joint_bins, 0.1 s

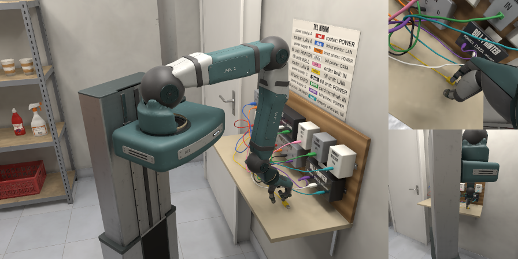R joints -60 75 115 -48 11, 253 384 913, -9 8 -99, 62 78 0, 13, tips 15 27 124, 15 67 126, 6 43 74. Torso joints 939. Base. Camera 605 -588 1664, -55 72 -41, 80 59 -3

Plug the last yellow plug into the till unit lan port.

129 130 122 132 127 36 128 128 128 128 128 128 128 128 128 128 128 128 128
